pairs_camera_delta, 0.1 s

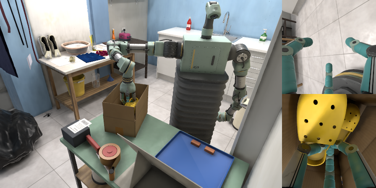R -78 57 1110, -1 86 50, -88 -25 40, 0, tips 0 -8 145, 6 6 147, -3 5 145. L 735 227 1805, -1 13 99, 84 54 -6, 80, tips 0 48 147, 41 -24 146, -42 -24 146. Base. Camera 1544, 1 -87 -50

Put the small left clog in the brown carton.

R: position x=+0 y=+53 z=+31 rotation rx=-0.4 ry=+1.2 rz=+0.9 grip=+41 thumb thumb_x=+0 thumb_y=+28 thumb_z=-20 index index_x=-34 index_y=-22 index_z=-36 middle middle_x=+31 middle_y=-21 middle_z=-33 | L: position x=+0 y=+0 z=+0 rotation rx=-0.1 ry=+0.0 rz=+0.0 grip=+1 thumb thumb_x=+0 thumb_y=-1 thumb_z=+0 index index_x=+0 index_y=+0 index_z=+0 middle middle_x=+0 middle_y=+0 middle_z=+0 | base forward=+0 left=+0 turn_left=+0.0
